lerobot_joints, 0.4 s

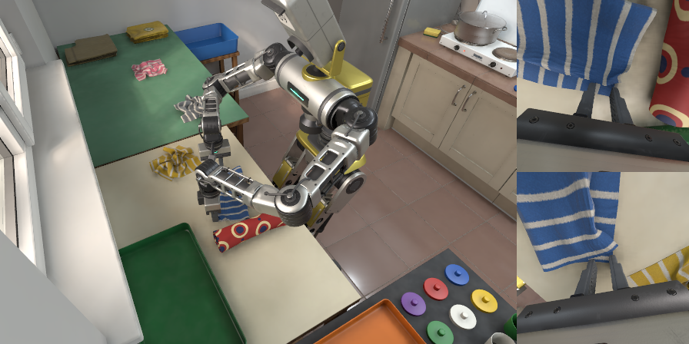R joints 48 39 -67 116 59 -98 171, 358 -135 15, 0 0 -100, 97 -23 0, 22. L joints 73 22 -91 88 75 -83 47, 451 63 15, -1 0 -100, 33 94 0, 25. Torso joints 375. Base. Camera 645 728 919, -33 -61 -72, -88 47 0
{"right_j1.pos": 47.9, "right_j2.pos": 39.0, "right_j3.pos": -66.6, "right_j4.pos": 116.2, "right_j5.pos": 59.1, "right_j6.pos": -98.3, "right_j7.pos": 171.2, "right_grip.pos": 20, "left_j1.pos": 73.1, "left_j2.pos": 22.3, "left_j3.pos": -90.6, "left_j4.pos": 87.7, "left_j5.pos": 74.8, "left_j6.pos": -82.6, "left_j7.pos": 47.2, "left_grip.pos": 23, "t1.pos": 375.1, "forward.pos": 0.0, "left.pos": 0.0, "turn_left.pos": 0.0}

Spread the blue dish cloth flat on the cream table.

{"right_j1.pos": 47.4, "right_j2.pos": 39.2, "right_j3.pos": -66.8, "right_j4.pos": 116.5, "right_j5.pos": 58.7, "right_j6.pos": -98.0, "right_j7.pos": 171.4, "right_grip.pos": 20, "left_j1.pos": 72.8, "left_j2.pos": 21.9, "left_j3.pos": -90.7, "left_j4.pos": 87.4, "left_j5.pos": 74.4, "left_j6.pos": -82.3, "left_j7.pos": 47.4, "left_grip.pos": 22, "t1.pos": 375.0, "forward.pos": -0.2, "left.pos": 0.0, "turn_left.pos": 0.0}
